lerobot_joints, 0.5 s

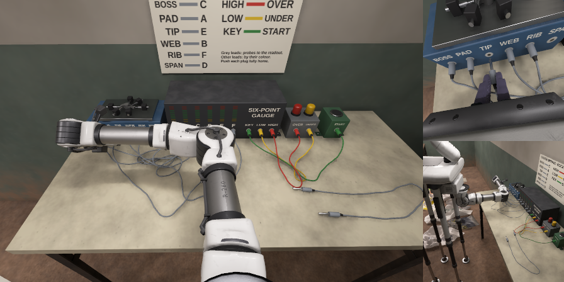R joints -16 84 -88 93 -137 92 88, 627 536 852, 63 23 -74, 34 -94 0, 13. Torso joints 557. Base. Head 20 44. Camera 248 28 1353, 68 24 -69, 34 -94 0
{"j1.pos": -16.3, "j2.pos": 84.5, "j3.pos": -87.6, "j4.pos": 93.4, "j5.pos": -137.3, "j6.pos": 91.6, "j7.pos": 87.7, "grip.pos": 11, "t1.pos": 557.2, "forward.pos": 0.0, "left.pos": 0.0, "turn_left.pos": 0.0, "pan.pos": 19.6, "tilt.pos": 43.6}

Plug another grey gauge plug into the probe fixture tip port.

{"j1.pos": -17.2, "j2.pos": 84.8, "j3.pos": -87.1, "j4.pos": 88.7, "j5.pos": -136.6, "j6.pos": 89.5, "j7.pos": 85.1, "grip.pos": 0, "t1.pos": 557.2, "forward.pos": 0.0, "left.pos": 0.0, "turn_left.pos": 0.0, "pan.pos": 19.6, "tilt.pos": 43.6}
